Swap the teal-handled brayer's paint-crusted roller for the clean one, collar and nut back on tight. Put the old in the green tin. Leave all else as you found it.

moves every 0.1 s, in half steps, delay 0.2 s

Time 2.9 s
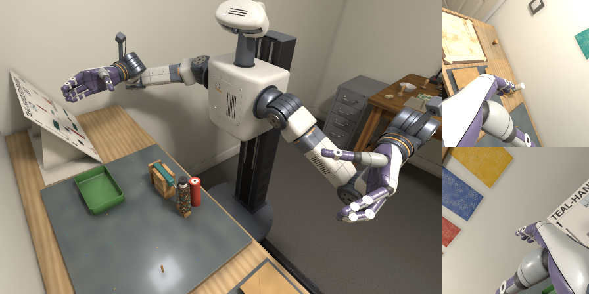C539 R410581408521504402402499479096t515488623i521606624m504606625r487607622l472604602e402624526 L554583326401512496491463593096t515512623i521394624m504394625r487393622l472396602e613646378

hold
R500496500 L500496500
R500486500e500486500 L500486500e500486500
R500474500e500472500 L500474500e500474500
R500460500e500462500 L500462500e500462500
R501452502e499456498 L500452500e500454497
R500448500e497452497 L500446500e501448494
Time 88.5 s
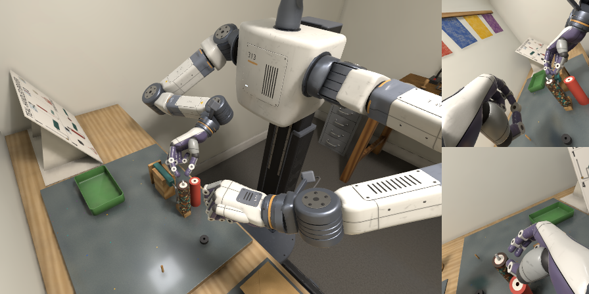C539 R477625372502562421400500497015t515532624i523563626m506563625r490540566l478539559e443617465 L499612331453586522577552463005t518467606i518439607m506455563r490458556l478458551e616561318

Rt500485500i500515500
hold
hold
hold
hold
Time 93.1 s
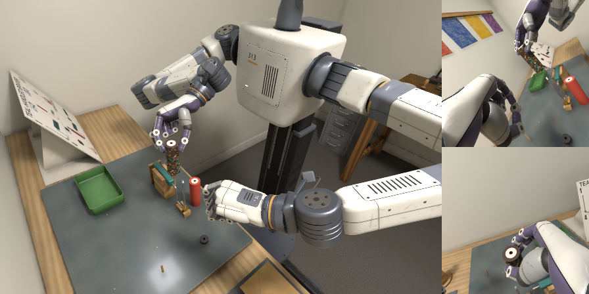C539 R471597365502572431400495492026t515526624i523567625m506568625r490543556l478542551e439601448 L499612330453586522577552463005t517467606i518439607m506455563r490457556l478458551e616561318

R448518506534488514500
R447520507536488512500e481464518
R448520506536488512500
R448520506534488514500
R449520507534488514500
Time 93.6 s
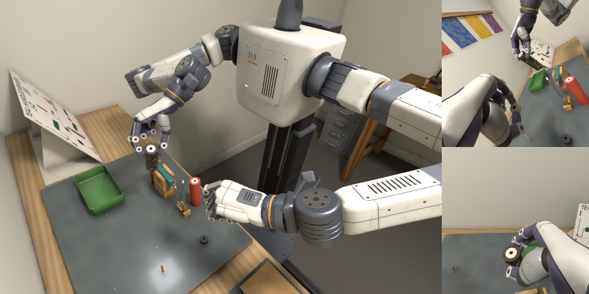C539 R457603368499590457403488478026t515527624i523566625m506568625r490543556l478542551e433593454 L499612330453586522577552463005t517467606i518439607m506455563r490457556l478458551e616561318

R449520507536488512500
R451520506534488511500
R448520506536488512500
R449520507534488514500
R451522506534488514500e496472495
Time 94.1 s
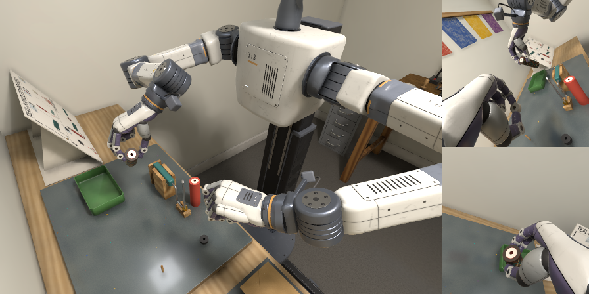C539 R443608370491599487408486463026t515527624i523566625m506568625r490543556l478542551e431586456 L499612331453586522577552463005t517467606i518439607m506455563r490457556l478458551e616561318

R451522506534488514500
R451522506534488514500
R451522506534488514500
R451524506536488512500
R454524506536488512500
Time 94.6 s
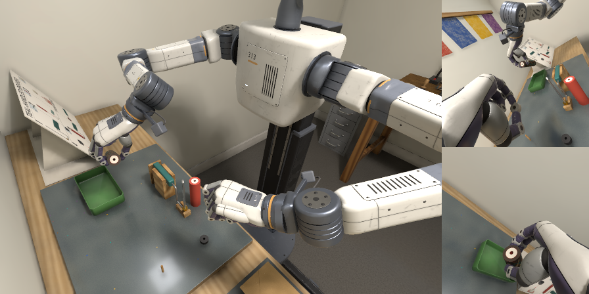C539 R430614373478596516414489449026t515527624i523566625m506568625r490543556l478542551e430580454 L499612331453586522577552463005t517467606i518439607m506455563r490457556l478458551e616561318

R458526505534488514500
R464528503534488514500
R468538502529490510500
R471562505518494506500e505516493
R477576506e504528502
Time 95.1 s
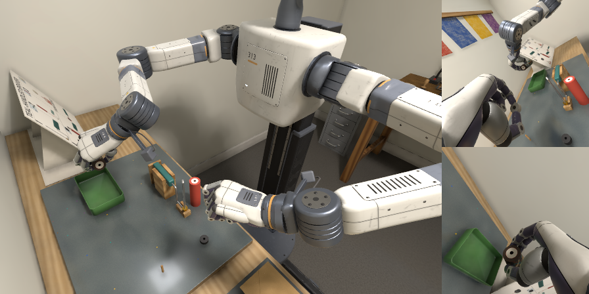C539 R417621375464583542421497438026t515527624i523566625m506568625r490543556l478542551e431577450 L499612331453586522577552463005t517467606i518439607m506455563r490457556l478458551e616561318

R487568503e504528502 Lt502495499
R496544501
R502520499
R503504500
hold
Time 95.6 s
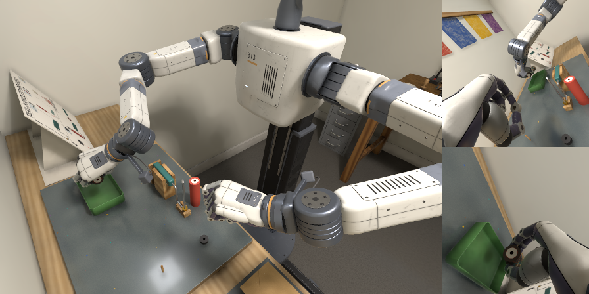C539 R412636376461579548423500436026t515527624i523566625m506568625r490543556l478542551e432583449 L499612331453586522577552463005t518467607i518439607m506455563r490457556l478458551e616561318

hold
R500518500
R504538499500498500500
R506552501
R503552500
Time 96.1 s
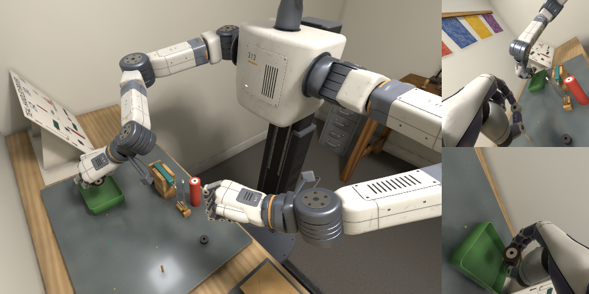C539 R412638376461579547423500436026t515527624i523566625m506568625r490543556l478542551e433584449 L499612331453586522577552463005t518467607i518439607m506455563r490457556l478458551e616561318

R500544500
R502530499t501520494m500489496
R500522500
R502522499
R500520500
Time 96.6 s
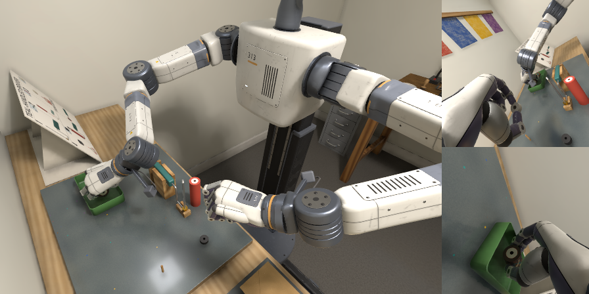C539 R413649376460579547424500436026t515527624i523566625m506568625r490543556l478542551e435590449 L499612330453586522577552463005t518467607i518439607m506455563r490457556l478458551e616561318

R500516500
R500510500
hold
hold
Lt499495498
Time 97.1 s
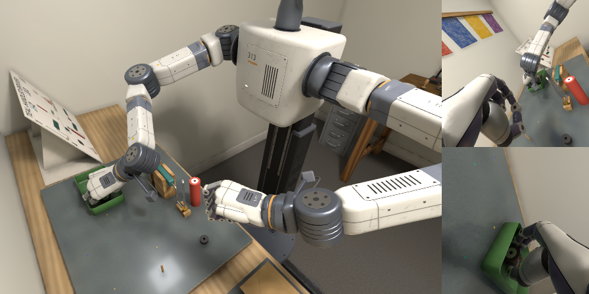C539 R413654376460579547424500435026t515527624i524566625m506568625r490543556l478542551e436593448 L499612330453586522577552463005t518467607i518439607m506455563r490457556l478458551e616561318

hold
Rt500510498i499495499m500494498
Rt501500500i500499500m500499500
Rt500498500i500502500m500502500
Rt500496500i500504500m500504500
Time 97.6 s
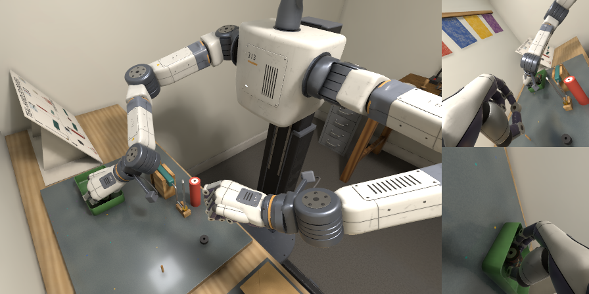C539 R413654376460579547424500435026t515526624i523567625m506568625r490543556l478542551e436593448 L499612330453586522577552463005t517467607i518439607m506455563r490457556l478458551e616561318

Rt500495500i500507500m500507500r500499502l500499501
Rt500495500i500507500r500497503l500500503
Ri500504500r500499505l500499504
Rr500499503
R500490500r500501505l501497504e497488500
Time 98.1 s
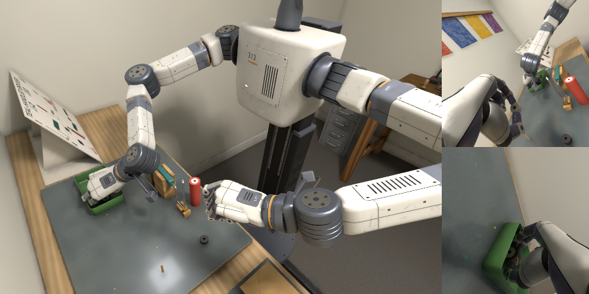C539 R413654376460579547424500435038t515520624i524573625m506574625r490542557l478541552e436593448 L499612331453586522577552463005t517467607i518439607m506455563r490457556l478458551e616561318

R500468500t500497500r500499505l501498503e493478501
R500442500r500499505l501499503e488468504
R500422500t500499500e487462506
R503408500t500501500l500500502e487456506
R506398501t500501500e487450506
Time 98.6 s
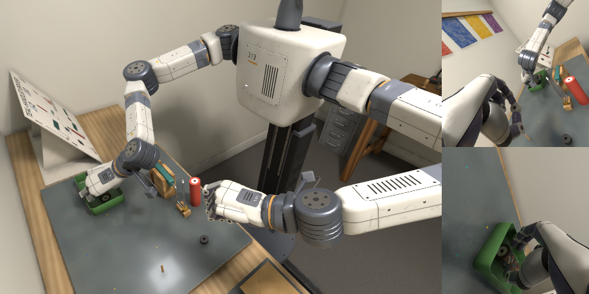C539 R413648376460579547424500435042t515518624i524575625m506575625r490540565l479539558e434589449 L499612330453586522577552463005t517467607i518439607m506455563r490457556l478458551e616561318

R514402499502496499500
R529416497500490497500
R538444500501480494500
R540464502501472492500
R540478502501464489500
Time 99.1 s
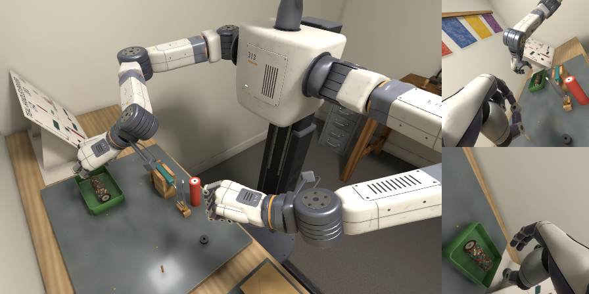C539 R416624376459579545426501433041t515519624i524575625m506575625r490540566l478539560e431578450 L499612330453586522577552463005t517467607i518439607m506455563r490457556l478458551e616561318

R542486502500464487500
R547490501500464487500e489492532
R551494500500464487500e491492527
R553494499498464488500e493492523
R551494500500464490500e495500522
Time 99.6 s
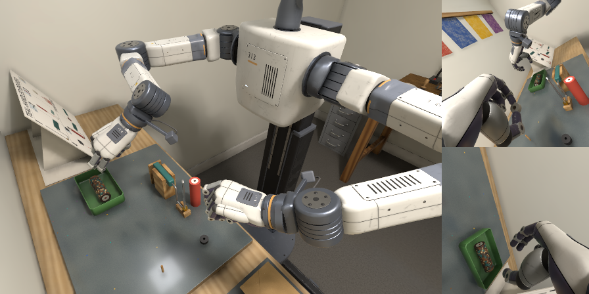C539 R427618376455583533450507414041t515519624i524575625m506575625r490540566l478539560e428575457 L499612331453586522577552463005t517467607i518439607m506455563r490457556l478458551e616561318

R552496502501462489500e495502522
R552496502500462487500e496504521
R554494500500464487500e495498519
R551494500500464487500
R551496500500464487500 Lt501495498
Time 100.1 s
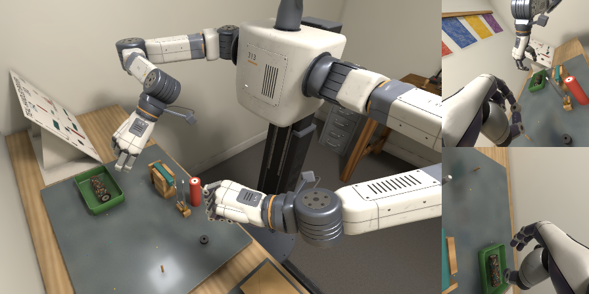C539 R441617375455587518482510402041t515519624i524575625m506575625r490540566l478539560e426574463 L499612331453586522577552463005t517467607i518439607m506455563r490457556l478458551e616561318

R551496500498464488500
R551496500498462488500
R551496500500462487500
R551494500500464487500
R551494500498464488500
